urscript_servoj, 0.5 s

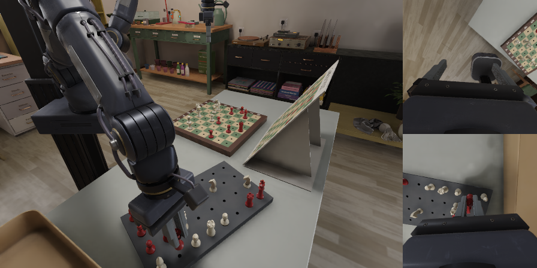R joints 42 42 -12 68 -3 46 -13, 434 -645 87, 14 -10 -98, -60 -80 0, 14. L joints 1 24 -3 79 -19 76 0, 504 307 289, 0 0 -100, 0 -100 0, 110. Torso joints 507. Base. Camera 492 -877 468, -3 84 -55, 100 2 -2
servoj([0.7398, 0.7257, -0.2043, 1.1845, -0.0567, 0.7968, -0.2189]) # right
rq_move(222) # right
servoj([0.0244, 0.4228, -0.0528, 1.3734, -0.3372, 1.3334, 0.0058]) # left
rq_move(0) # left
set_torso([0.507])
set_base([0.000, 0.000, 0.0000])

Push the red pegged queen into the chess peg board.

servoj([0.4888, 0.5661, -0.2684, 1.3586, -0.1440, 0.8311, 0.0017]) # right
rq_move(255) # right
servoj([0.0244, 0.4234, -0.0527, 1.3726, -0.3370, 1.3337, 0.0057]) # left
set_base([0.000, 0.000, -0.0003])
